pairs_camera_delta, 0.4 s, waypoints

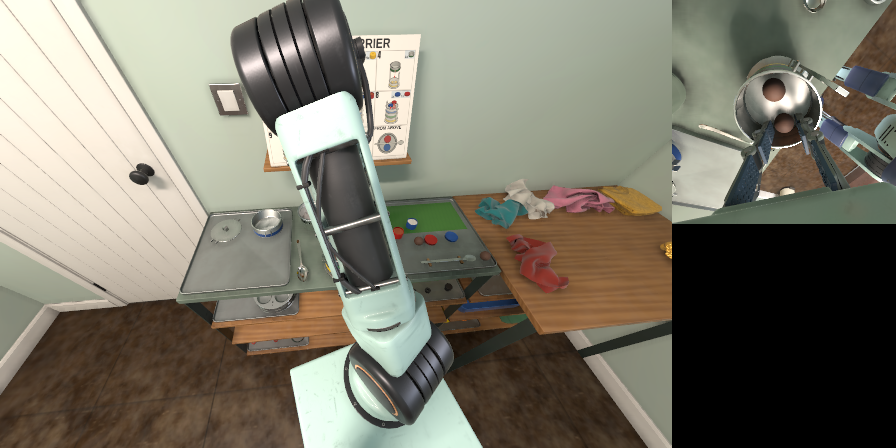R 4 97 717, -13 77 62, 77 47 -43, 39. Base. Head -20 48. Camera 689, 0 -67 -74

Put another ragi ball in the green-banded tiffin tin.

position x=+18 y=-14 z=-61 rotation rx=+0.9 ry=+0.8 rz=-0.6 | base forward=+0 left=+0 turn_left=+0.0
